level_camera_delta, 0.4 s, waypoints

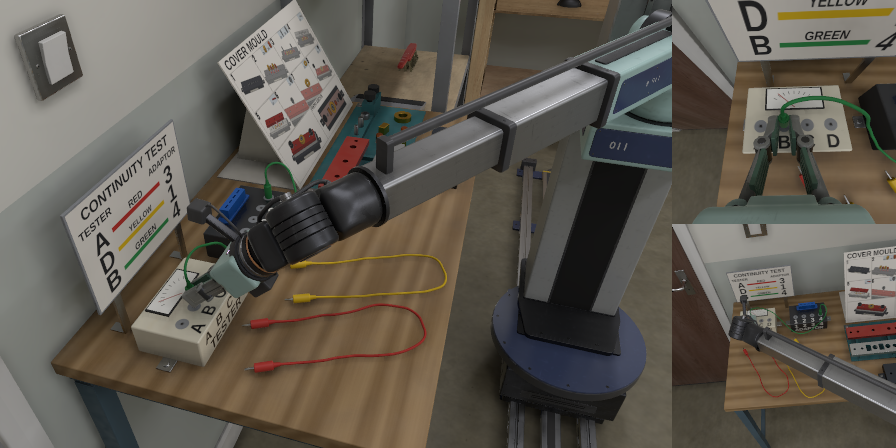R -204 570 575, -71 68 21, 28 -1 96, 13. Base. Camera 661, 0 61 79, 100 1 0

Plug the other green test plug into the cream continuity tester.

R500509500500500500487
